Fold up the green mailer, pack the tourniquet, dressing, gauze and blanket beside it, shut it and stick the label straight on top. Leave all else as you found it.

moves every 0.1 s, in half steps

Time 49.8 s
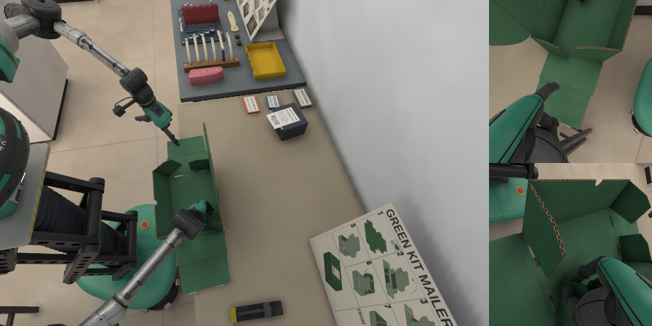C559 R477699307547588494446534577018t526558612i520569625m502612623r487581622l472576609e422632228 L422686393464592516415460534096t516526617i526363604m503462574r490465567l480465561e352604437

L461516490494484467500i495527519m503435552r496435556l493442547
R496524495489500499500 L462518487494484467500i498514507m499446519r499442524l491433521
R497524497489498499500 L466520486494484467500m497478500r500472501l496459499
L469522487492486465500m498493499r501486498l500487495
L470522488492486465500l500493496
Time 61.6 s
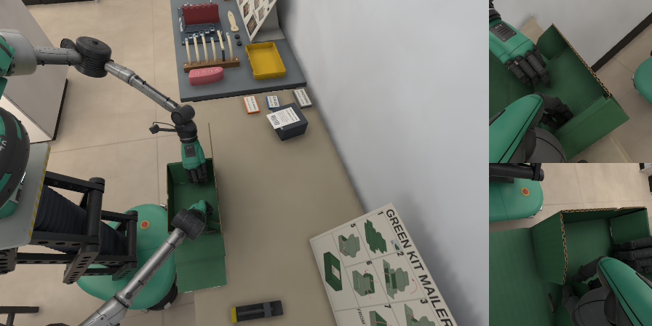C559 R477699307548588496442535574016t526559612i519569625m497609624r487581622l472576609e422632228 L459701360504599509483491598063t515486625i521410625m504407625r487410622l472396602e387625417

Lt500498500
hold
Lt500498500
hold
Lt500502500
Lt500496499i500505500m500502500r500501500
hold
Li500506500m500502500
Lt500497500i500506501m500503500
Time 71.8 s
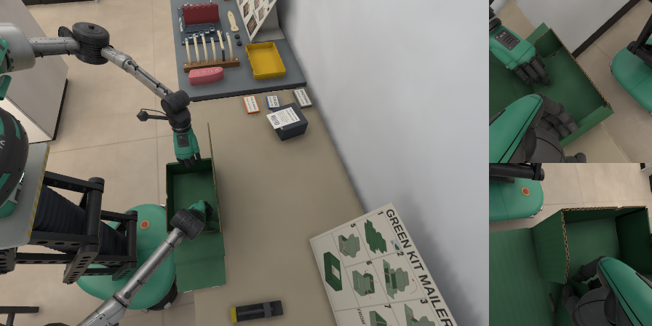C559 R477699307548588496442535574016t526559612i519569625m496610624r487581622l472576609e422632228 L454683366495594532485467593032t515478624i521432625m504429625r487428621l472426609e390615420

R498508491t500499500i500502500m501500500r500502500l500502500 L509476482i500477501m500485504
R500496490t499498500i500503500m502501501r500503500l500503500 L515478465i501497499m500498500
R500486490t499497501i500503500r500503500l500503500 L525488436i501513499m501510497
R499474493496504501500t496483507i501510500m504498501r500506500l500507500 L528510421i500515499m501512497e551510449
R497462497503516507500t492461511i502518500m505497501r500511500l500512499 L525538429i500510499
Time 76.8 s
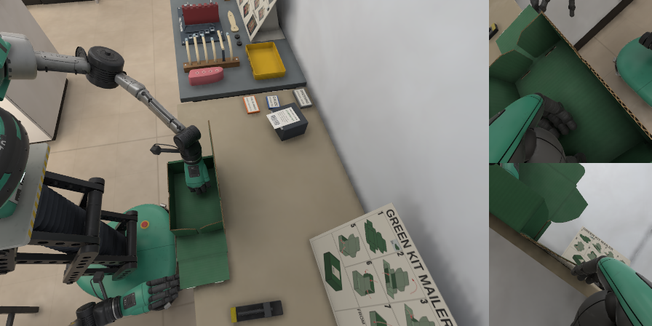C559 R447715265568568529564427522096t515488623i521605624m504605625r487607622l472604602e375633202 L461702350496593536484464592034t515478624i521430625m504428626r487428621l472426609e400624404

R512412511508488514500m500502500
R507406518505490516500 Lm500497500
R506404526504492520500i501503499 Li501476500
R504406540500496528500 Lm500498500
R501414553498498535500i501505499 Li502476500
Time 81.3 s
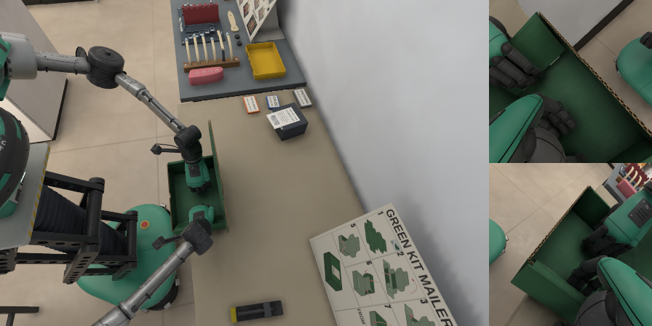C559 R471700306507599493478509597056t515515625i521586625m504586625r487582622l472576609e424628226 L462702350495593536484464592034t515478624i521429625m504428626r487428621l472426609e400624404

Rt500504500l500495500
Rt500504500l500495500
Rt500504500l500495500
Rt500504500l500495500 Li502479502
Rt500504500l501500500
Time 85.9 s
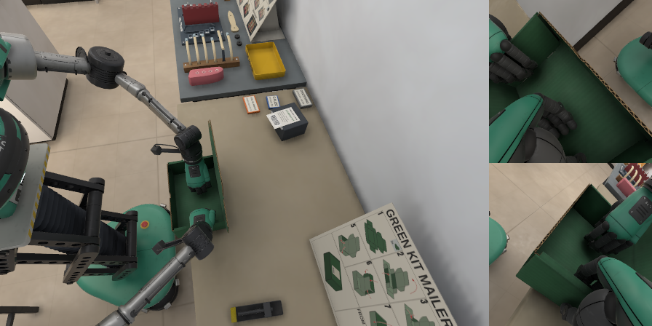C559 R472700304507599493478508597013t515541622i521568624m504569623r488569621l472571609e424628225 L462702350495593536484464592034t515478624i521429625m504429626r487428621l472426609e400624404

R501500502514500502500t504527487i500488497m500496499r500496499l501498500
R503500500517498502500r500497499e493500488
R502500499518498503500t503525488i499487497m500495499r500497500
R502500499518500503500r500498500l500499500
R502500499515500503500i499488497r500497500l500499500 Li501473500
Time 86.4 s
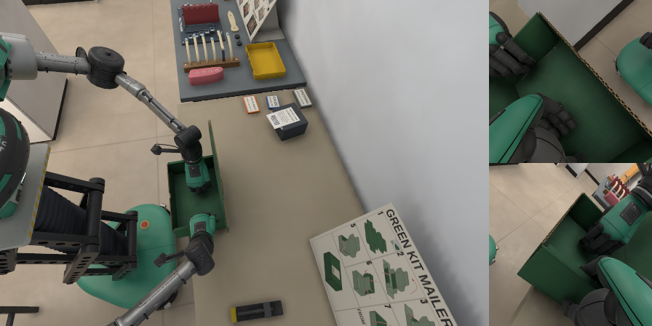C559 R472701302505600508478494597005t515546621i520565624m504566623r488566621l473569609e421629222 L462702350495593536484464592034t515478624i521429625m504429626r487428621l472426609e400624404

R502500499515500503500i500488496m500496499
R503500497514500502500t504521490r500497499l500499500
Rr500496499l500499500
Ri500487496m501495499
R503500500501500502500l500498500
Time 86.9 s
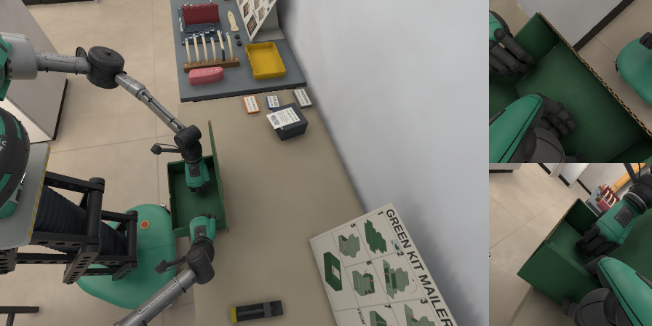C559 R472701302504599515478486597004t515547622i521565624m504566624r487567621l473569609e419630221 L462702350495593536484464592034t515478624i521429625m504429626r487428621l472426609e400624404

Rt503521490i500486496m500494498r501495499 Li502473500
Ri499486495
R501500502
Ri499485495m500493497
hold
Rt502513494i500491497m500496498r500497499l500499500
R503500503t500502499i500499500m500499500r500499500l500499500
R501500504t500499500i500501500m500501500r500501500l500501500
R502500506t500499500i500502500m500502500r500502500l500502500 Li502473500
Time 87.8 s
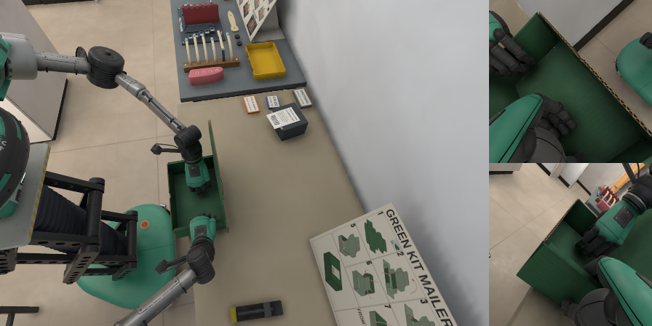C559 R472700302504599515478486597007t515544623i520566625m504566624r488567622l473568609e419630221 L462702350495593536484464592034t515478624i521429625m504429626r487428621l472426609e400624404

R499488506496500501500t500499500i500502500m500503500r500503500l500503500
R491454505485500504500t500499499i500503500m500503500r500503500l500503500
R488428504475500504500t500489500i500508500m500508501r500507500l500507500
R489428506468500502500t500481500r500505500l500505500
R494442505466500499500t500481501i501504501m500504501r500502500l500502500
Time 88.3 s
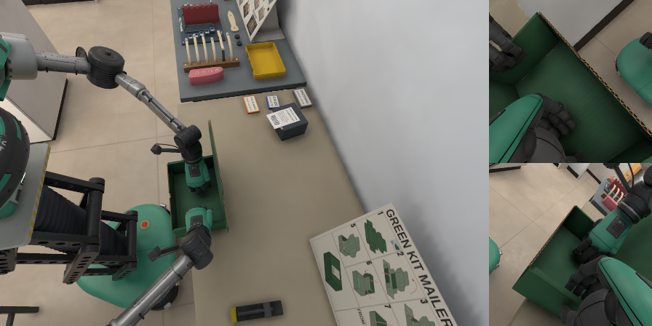C559 R470689303502600501478500598027t515532623i520574625m504575624r488574622l473575609e423624219 L462701350495593536484464592034t515478624i521429625m504429626r487428621l472426609e400624404

R499454498465500498500t500490501i501499501m500499501r500498500l500498500
R500458490465500495500m500497501
R499460483464500493500i500497500m500496500 Li503473499
R499470483469500494500
R501496492482500497500
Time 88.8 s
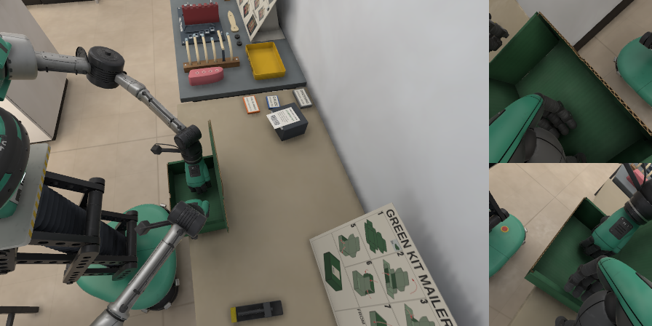C559 R469678299507595471479530593035t515522624i521572626m504572625r488572622l473574609e429618222 L462702351495593536484464592034t515478624i521428625m504429626r487428621l472426609e400624404

R502522499494500499500 Li502474500
R501540502e499506506
R501542504
R501530504 Li502475501
R501526502i500506501
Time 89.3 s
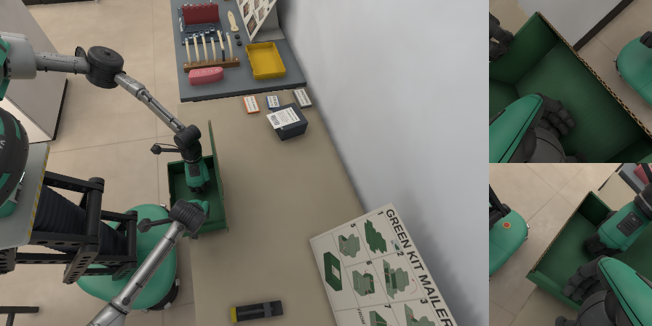C559 R469683300508595469479531593028t515522624i521564623m504566623r488572622l473574609e430619224 L462702351496593536484464592035t515478624i521427625m504429626r487428621l472426609e400624404

Ri500510503m500507503 Li502477501
Ri500513503m500509503
R502522493i500515504m500511504 Li502477501
Ri500517503m500512504
Ri500518504m500513505 Li502477501
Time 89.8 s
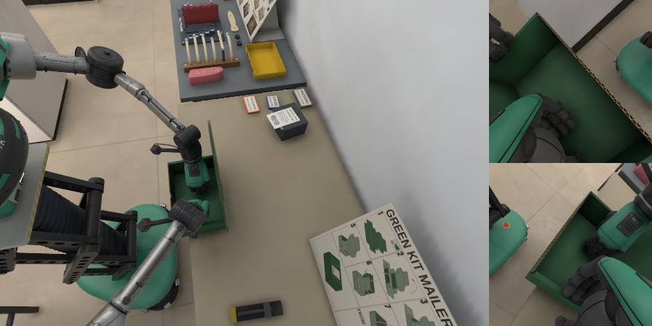C559 R469683301508595470479531593028t515522624i521563623m504566623r488572622l473574609e430619224 L462701351496593536484464592034t515478624i521428625m504429626r487428621l472426609e400624404

Ri500519504m500513505 Li503477501
Ri500520503m500514504
R502524496i500517503m500511504r500499500 Lt500499500i502481501m500502500
R502512496t500505500i500504502m500500502r500495500l500495500 Lt500495500i501501501m500506500r500504500l500505500
R502492496i500501501m500498501r500495500 Li500504500
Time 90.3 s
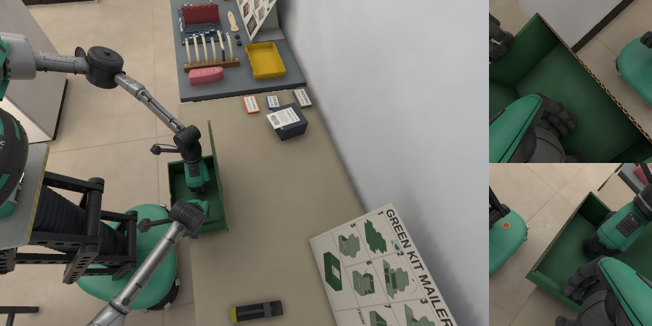C559 R469683300507595470479531593029t515523624i521565624m504568625r488570622l473572609e430619224 L462702350496593536484464592031t515476624i521430626m504431626r487429621l472427609e400624404

R501478502500500500500t500505500i500500501m500497501r500496500l500496500 Lt500498500i500502500m500501500r500505500l500505500
R501472517509500498500m500499500 Lt500493499i500503500m500503499
R497482538517498496500t501510498i500494499m500497499 L496504511500496500500t501486496i500504499m500503499
R494500556526498494500t500501500i500499500m500499500 L501486507493492501500t501483495i500504499m500503499
R493512565532496492500i500501500 L507470502490492498500t499505501i501495501m500497501
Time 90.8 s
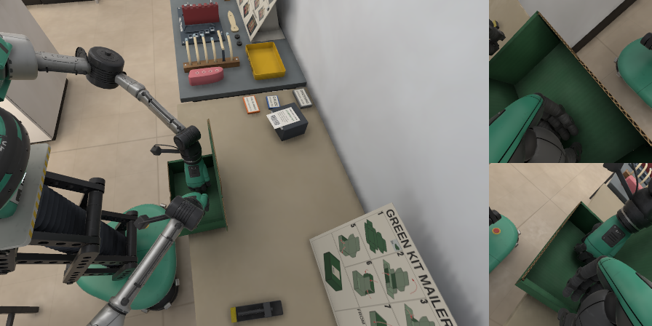C559 R468679307510597480479522595016t515532623i521562625m504565625r488566622l473569609e429619223 L461702351494594534482465592007t516461621i521441623m504438624r487434621l472432609e399625405

R493514562536496487500 L506462498492496493500t499511503
R495524548532496482500 L500472497493500485500i500495502e484488528
R499540534526498474500 L497486497489502473500
R505558522520498471500 L497498497485504466500
R510570515515500470500 L497504497484506464500
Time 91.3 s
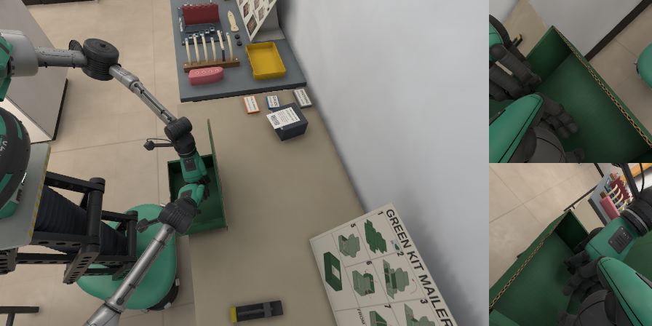C559 R468685319524597503478503598021t515529624i521565625m504565625r488566622l473568609e424626222 L462696350507596526477476594022t515472624i521435626m504435625r487434621l472432609e393623413

R518572509510500474500 L502506499484506464500
R521566506507500477500 L503508497484506464500
R517548502 L510514500485506469500
R507524502502500493500 L518524501487504474500
R511506501 L527524504492502483500
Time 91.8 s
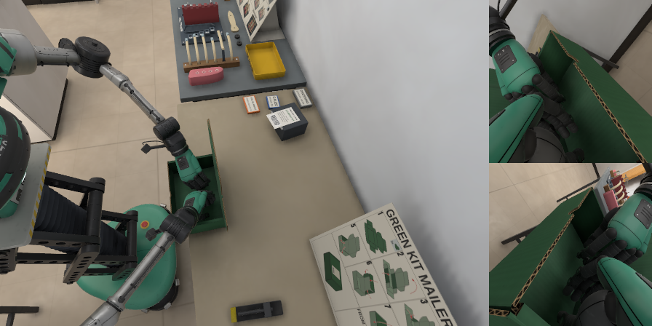C559 R473700321541591509478500598021t515529624i521565625m504565625r488566622l473568609e420632225 L466699348538592511478497598022t515472624i521435626m504434625r487434621l472432609e384626417

R521500504 L531514506
R532500505 L533502506
R535500508 L533500506
R542500507 L543500509
R553498511 L556500512500502500500
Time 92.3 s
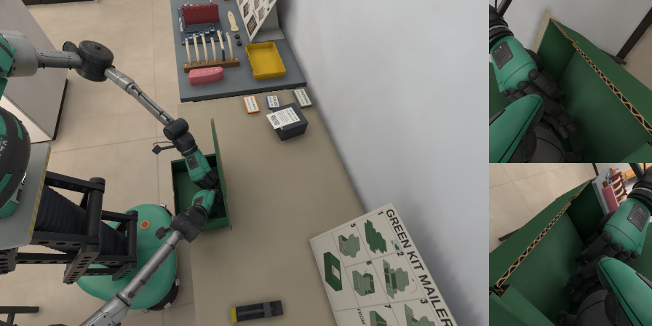C559 R479700322541591510478500598021t515529624i521565625m504565625r488566622l473568609e423632229 L473701350541591510478499598022t515472624i521435626m504434625r487434621l472432609e388627414

R564498513500502500500 L565498514
R568500514 L569498516
R558500512 L561500512
R544500510 L546500509
R527498504 L527500504
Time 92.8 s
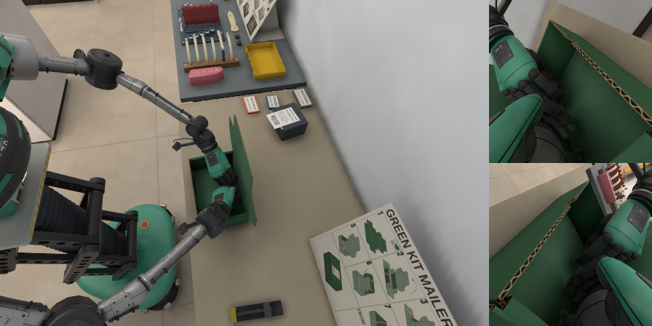C559 R496700326541591509479500598021t515529624i521565625m504565625r488566622l473568609e429631241 L490701353541591509479500598022t515472624i521435626m504434625r487434621l473432609e397627405

R511498501
L501498502
hold
R498500501
L500500500
hold
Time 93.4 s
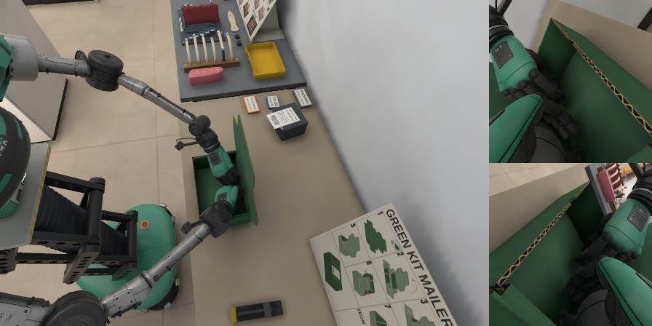C559 R497700326541591509479500598021t515529624i521565625m504565625r488566622l473568609e429631242 L491701354541591509479499598022t515472624i521435626m504434625r487434621l472432609e398627404

L497498500
R497500500
hold
hold
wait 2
B501500500
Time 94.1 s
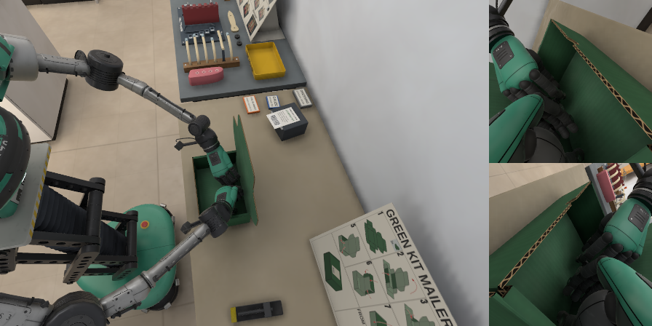C559 R497700326541591509479500598021t515529624i521565625m504565625r488566622l473568609e429631242 L491701354541591509479499598022t515472624i521435626m504434625r487434621l472432609e398627405

L500500500 B502500500
B504500500
B506500500
B508500500
B509500500
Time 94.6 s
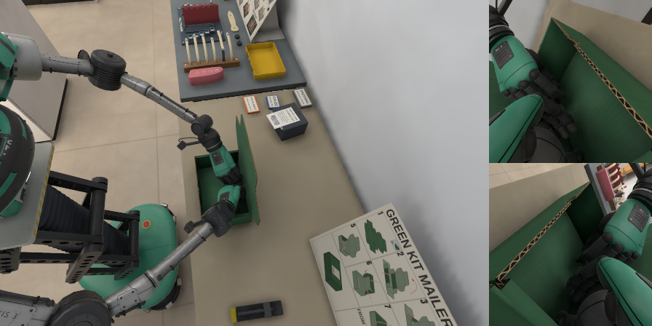C559 R500700327542591509479500598021t515529624i521565625m504565625r488566622l473568609e431631242 L494701354541591509479499598022t515472624i521435626m504434625r487434621l473432609e400627405

B510500500
B510500501
B510500501
B511500500
B511500500
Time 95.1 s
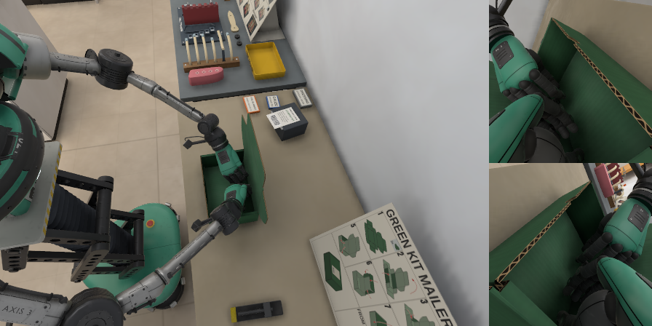C559 R505700328542590509479500598021t515529624i521565625m504565625r488566622l473568609e436631243 L499701355541591509479499598022t515472624i521435626m504434625r487434621l473432609e405627406

B510500500
B509500500
B509500500
B508500501
B506500501
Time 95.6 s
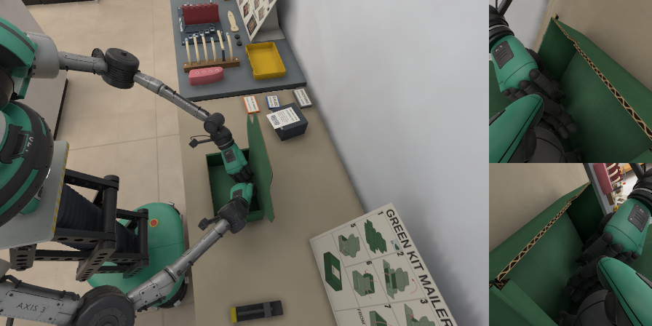C559 R509700329541591509479500598021t515529624i521565625m504565625r488566622l473568609e441631244 L503701357541591509479499598022t515472624i521435626m504434625r487434621l473432609e409627407

B504500500
hold
B501500500
B501500500
B503500500
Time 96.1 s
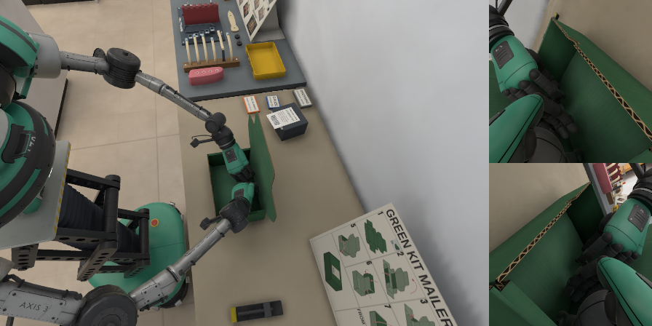C559 R510700329542590509479500598021t515529624i521565625m504565625r488566622l473568609e442631245 L504701357541591509479499598022t515472624i521435626m504434625r487434621l472432609e411627407

B505500500
B507500500
B507500500
B508500500
B510500501
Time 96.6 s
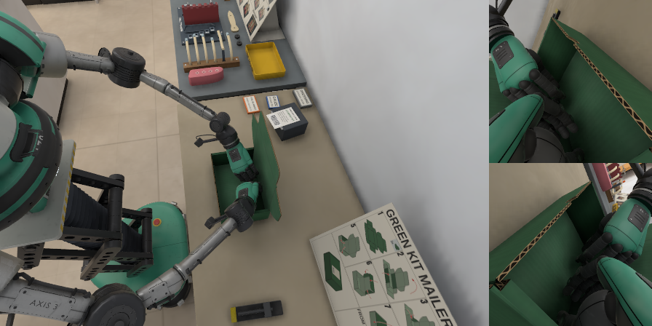C559 R514700330541591509479500598021t515529624i521565625m504565625r488566622l473568609e445631245 L508701358541591509479499598022t515472624i521435626m504434625r487434621l472432609e414627408

B511500501
B511500500
B511500500
B511500500
B510500501
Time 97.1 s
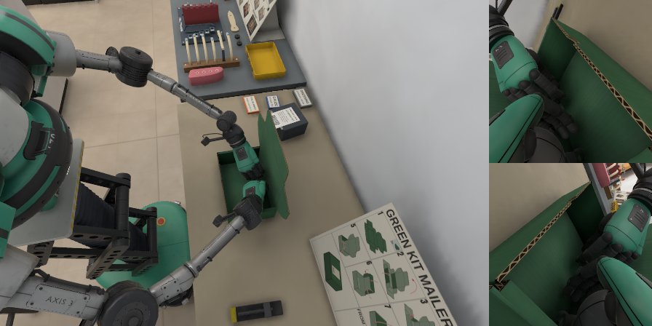C559 R519700331541591509479500598021t515529624i521565625m504565625r488566622l473568609e451631247 L513701359541591509479499598022t515472624i521435626m504434625r487434621l472432609e419627409

B509500500
B508500500
B507500500
B505500501
B504500500
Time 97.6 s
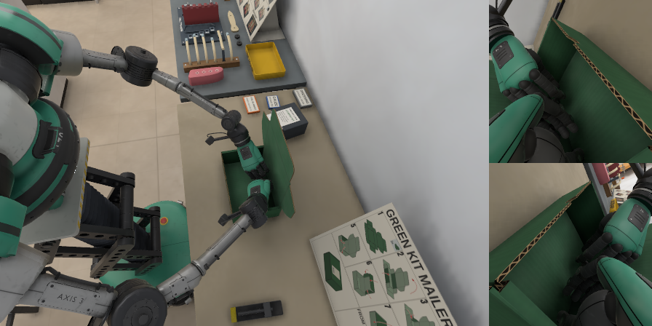C559 R523700332541591509478500598021t515529624i521565625m504565625r488566622l473568609e455631247 L517701360541591510479499598022t515472624i521435626m504434625r487434621l472432609e423627410

hold
B502500500
B503500500
B506500500
B506500500
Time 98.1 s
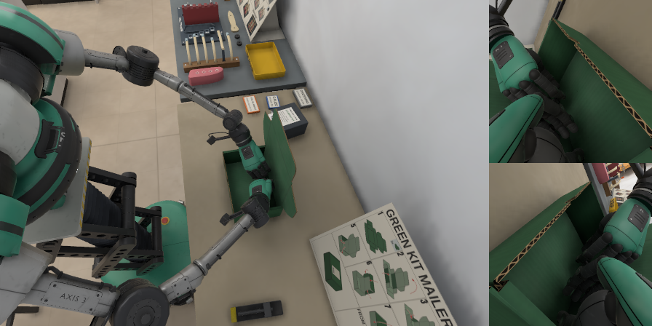C559 R524700333542590509479500598021t515529624i521565625m504565625r488566622l473568609e457631248 L518701360541591510479499598022t515472624i521435626m504434625r487434621l473432609e424627411

hold
hold
hold
R473488499 L472490500
R455478498498502501500 L453480499500502500500
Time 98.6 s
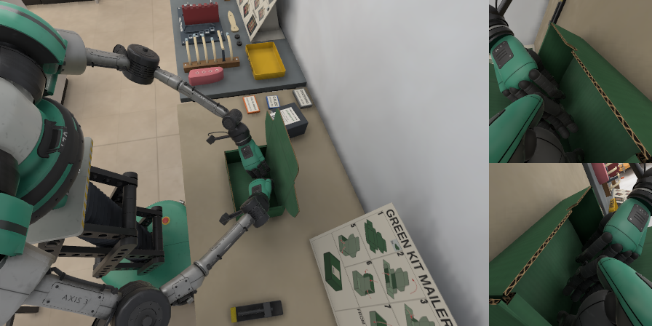C559 R522699333541591509479500598021t515529624i521565625m504565625r488566622l473568609e457631247 L516700360541591510479499598022t515472624i521435626m504434625r487434621l472432609e424627412

R453452496498504510500 L453452499498502510500
R466424496497506518500 L466424496495498519500
R478408495494508528500 L478408498493494529500
R484410490494510533500 L481412502494490533500
R491422473496516534500 L481422521492484532500
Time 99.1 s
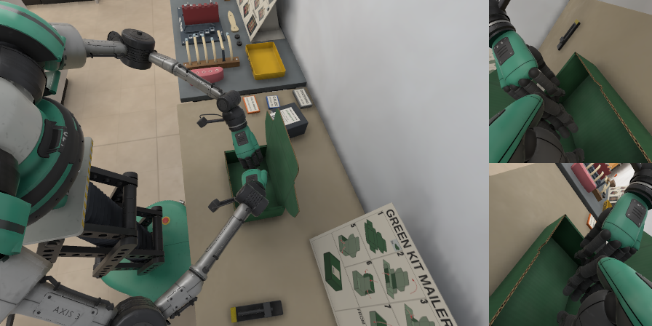C559 R514681330523597503485500599021t515529624i521565625m504565625r488566622l473568609e459625239 L508681360522597507474499597022t515472624i521435626m504434625r487434621l472432609e422620421

R494438454498522530500 L476436540491478528500e488464533
R497452438499528524500 L473452555490472523500
R498462437499530518500 L472464558492470519500
R500480456499520511500 L483480539496480511500
R501492482 L493492516
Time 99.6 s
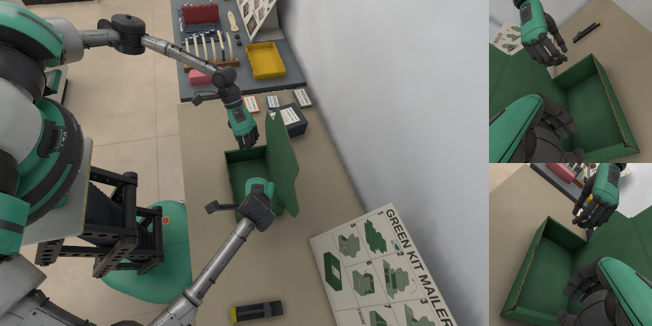C559 R513671318508600500506500600021t515529624i521565625m504565625r488566622l473568609e457620230 L501672372507600504455500589022t515472624i521435626m504434625r487434621l472432609e416613429

hold
hold
hold
hold
L499498498
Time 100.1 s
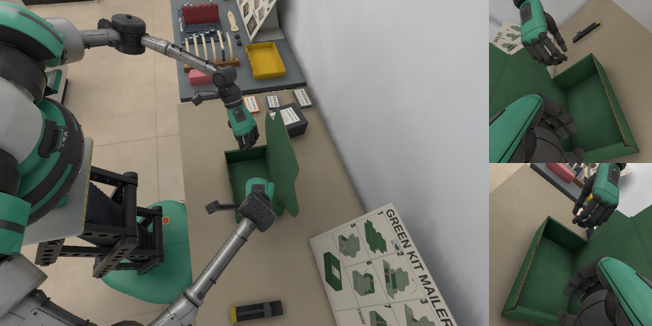C559 R513671318508600499506500600021t515529624i521565625m504565625r488566622l473568609e457620229 L502672372506600504455499589022t515472624i521435626m504434625r487434621l472432609e416613429

R500498500
Re505502496 L500498500e501506504
Re508508494 Le501512507
Re507516492 L500500500e501518507
R500494500e505518493 Le502518509
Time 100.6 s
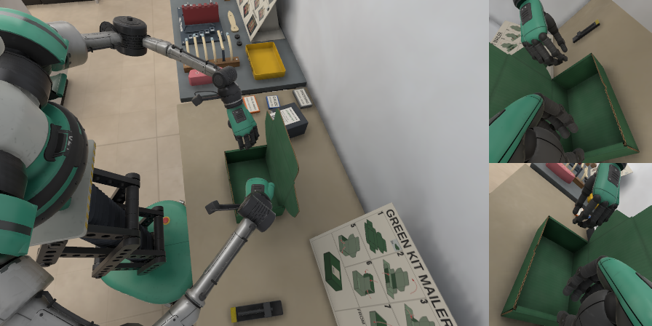C559 R513671318507600499506500600021t515529624i521565625m504565625r488566622l473568609e458622229 L502672372506600504455499590022t515472624i521435626m504434625r487434621l472432609e416615430

Re508522494 L500494500e502520509
Re508526494 Le503524510
Re511530494 Le503528510
Re511530494 Le503530510
Re511532494 Le505532509
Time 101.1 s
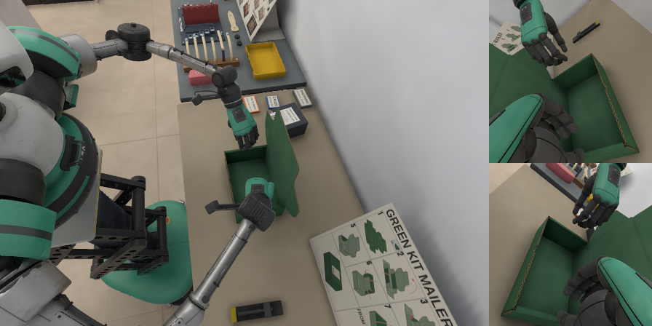C559 R513671318508600499506500600021t515529624i521565625m504565625r488566622l473568609e460628227 L502672372506600504455499589022t515472624i521435626m504434625r487434621l472432609e417622432

Re512530496 Le506528511
Re513530494 Le506530511
Re515532496 Le506532511
Re515534496 Le508534509
Re515534496 L500498500e508532509
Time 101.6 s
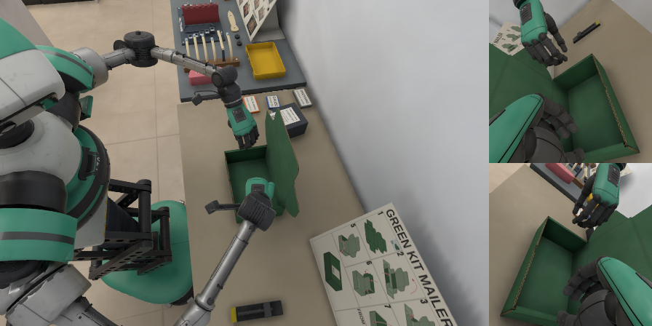C559 R513671318508600499506500600021t515529624i521565625m504565625r488566622l473568609e464636226 L502672372506600504455499589022t515472624i521435626m504434625r487434621l472432609e419630435

Re516534497 L498500501e508532509
R500498500e514532499 Le509532508
Re513528500 Le508528507
R500500500e510522500 L499500498e507522505
Re510518500 Le507518505
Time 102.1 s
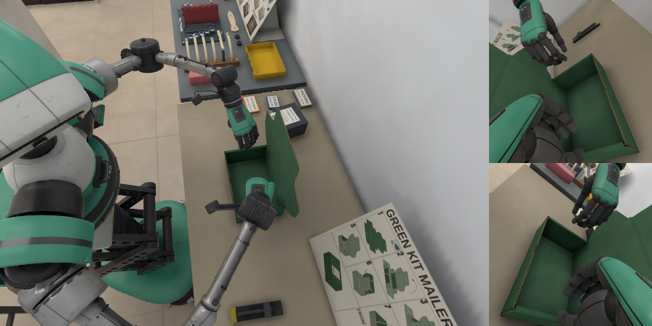C559 R513671318508600499506500600021t515529624i521565625m504565625r488566622l473568609e467644226 L502672372506600504455499589022t515472624i521435626m504434625r487434621l472432609e421637437

R500502500 L500502500
Re504510499 Le504510502
hold
hold
hold
